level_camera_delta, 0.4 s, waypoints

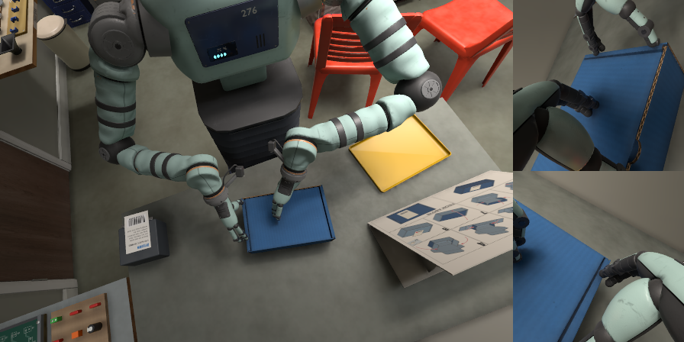R -118 715 132, 29 96 4, 11 1 -99, 81, tips 14 -12 102, 18 91 103, 3 89 105. L -3 709 187, 1 100 2, 40 -3 92, 81, tips 13 6 104, 18 -88 105, 3 -87 105. Base. Camera 803, -10 93 37, 99 11 0

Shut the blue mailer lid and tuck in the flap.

R500516501501500502494t493508501i497483504m500500500 L500507499503500499500t499500500i500501501m500500500 B501501500
